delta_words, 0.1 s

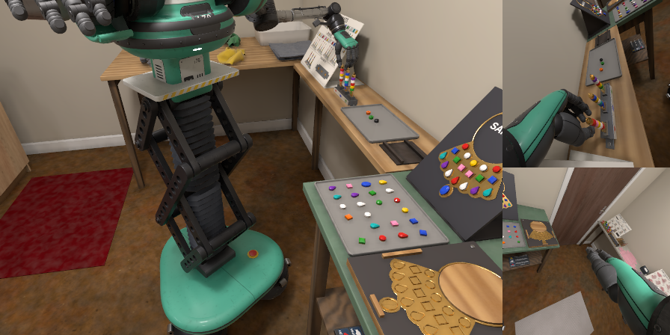R -225 71 418, 0 100 0, 70 0 -72, 30, tips 55 104 74, 27 143 97, 5 153 102, -18 145 97, -40 123 85. L 369 417 1390, 0 100 0, -56 0 83, 17, tips 14 -32 124, 22 -67 126, 4 -61 125, -12 -59 121, -27 -60 110. Base. Camera 1334, -2 55 84, 100 4 0

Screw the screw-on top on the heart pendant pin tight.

R left 1 close 1i500500500m500500499r500500500l500500500 L left 2 up 1 near 1 ccw 18 open 8t500505500i499499499m500495500r500493500l500493500 B500500500
